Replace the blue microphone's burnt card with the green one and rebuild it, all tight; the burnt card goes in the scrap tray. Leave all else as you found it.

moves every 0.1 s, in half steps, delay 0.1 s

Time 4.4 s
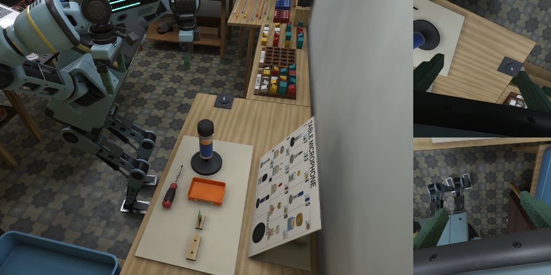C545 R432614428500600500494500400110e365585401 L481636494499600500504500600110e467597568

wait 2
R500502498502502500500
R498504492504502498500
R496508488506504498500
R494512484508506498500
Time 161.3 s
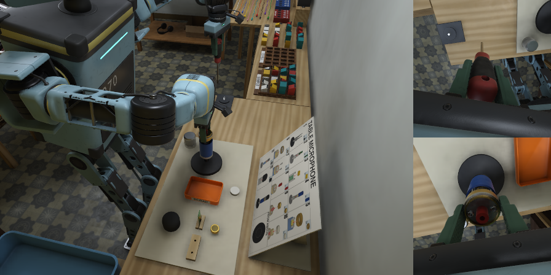C545 R497676434501600500475500403051e471597365 L509634505500600500445500417031e476585574

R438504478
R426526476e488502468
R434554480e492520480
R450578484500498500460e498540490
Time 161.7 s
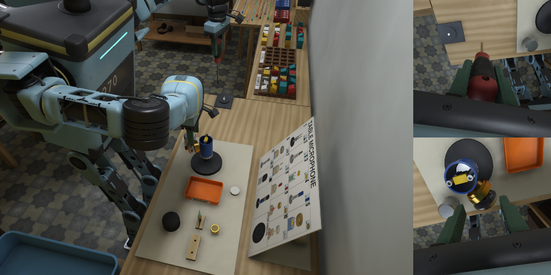C545 R484676429500600500475500403048e469595359 L509634505500600500445500417031e476585574

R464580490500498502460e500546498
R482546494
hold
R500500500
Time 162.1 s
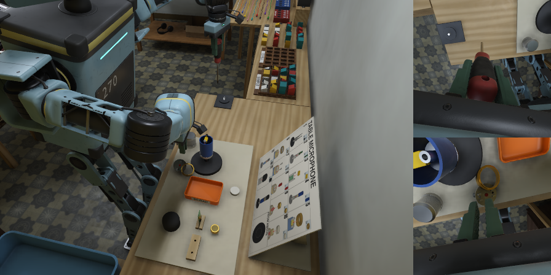C545 R476690427500600500476500403000e468603358 L509633505500600500445500417031e476585574

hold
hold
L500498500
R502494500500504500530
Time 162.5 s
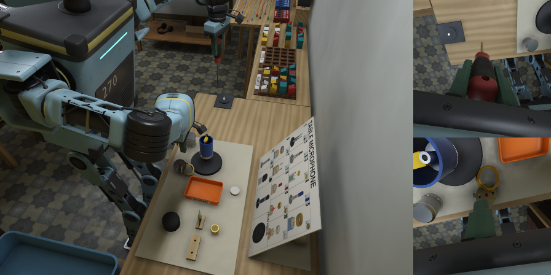C545 R476690427500600500476500403000e468603358 L509634505500600500445500417031e476585574

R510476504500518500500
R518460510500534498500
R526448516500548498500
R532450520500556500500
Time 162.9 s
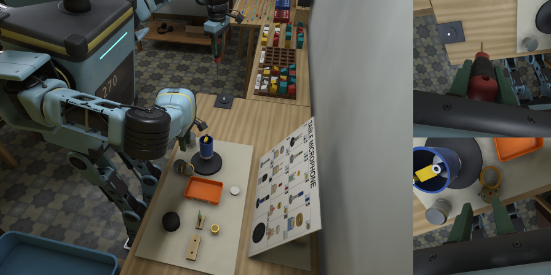C545 R480682429500600500454500411030e469600358 L509633505500600500445500417031e476585574

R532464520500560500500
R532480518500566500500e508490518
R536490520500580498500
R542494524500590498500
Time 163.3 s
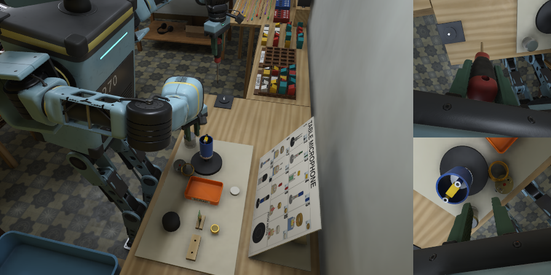C545 R487677433500600500415500447030e471598363 L509633505500600500445500417031e476585574

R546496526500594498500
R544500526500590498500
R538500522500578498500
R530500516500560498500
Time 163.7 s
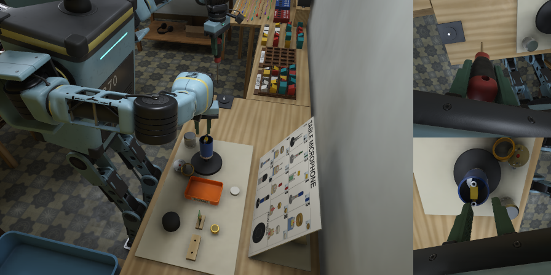C545 R496677438499600500400499504030e472600368 L509633505500600500445500417031e476585574

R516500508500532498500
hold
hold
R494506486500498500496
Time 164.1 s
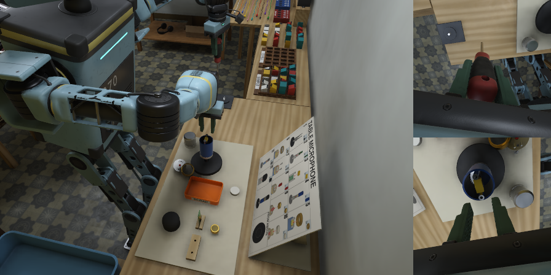C545 R499676440500600500403500525030e473600371 L509633505500600500445500417031e476585574

R492516472500496500500e492498476
R492522472502496500496
R494524480
R496522490500498500496
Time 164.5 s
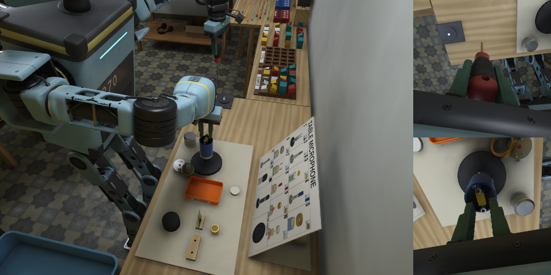C545 R497681435500600501403500523022e472602366 L509633505500600500445500417031e476585574

R500514496
R500508500
hold
hold
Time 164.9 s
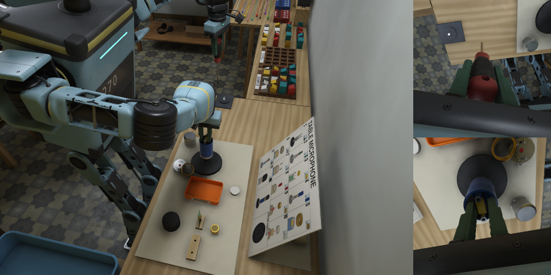C545 R497683434500600500402500522018e471603366 L509633505500600500445500417031e476585574

R500500500500500500496
hold
R500500500500500500496 L500500500
hold
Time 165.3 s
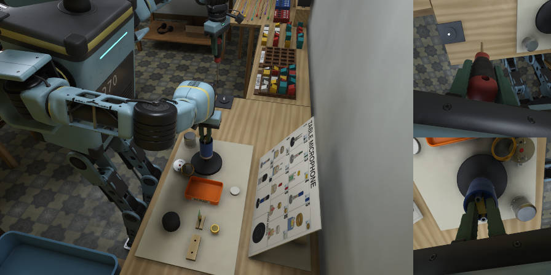C545 R497683434500600500402500522012e471603366 L509633505500600500445500417031e476585574

R500500500500500500497
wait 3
R500476500
R496454498
R486456488
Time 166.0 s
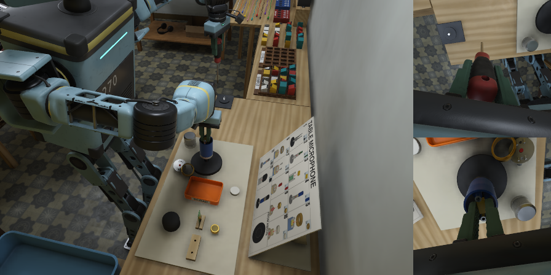C545 R497681434500600500402500522012e471602366 L509634505500600500445500417031e476585574

R474474474500502500500
R462494462
R452512454
R454532458
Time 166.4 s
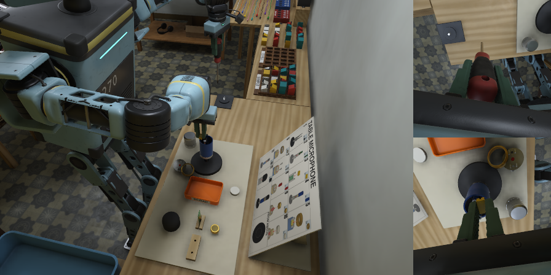C545 R492675429501600500403501523012e469597359 L509633505500600500445500417031e476585574

R460546464
R458564460
R452576456e482534468
R448582454500500502500
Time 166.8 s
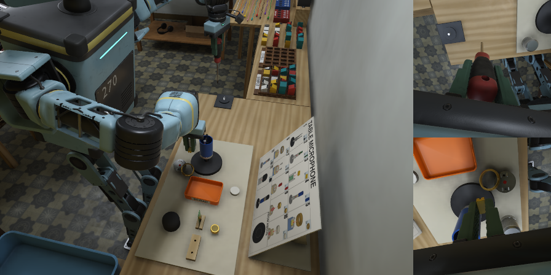C545 R482685420501600500403501523012e465602350 L509633505500600500445500417031e476585574

R450584452
R454584454
R458582460
R470568474
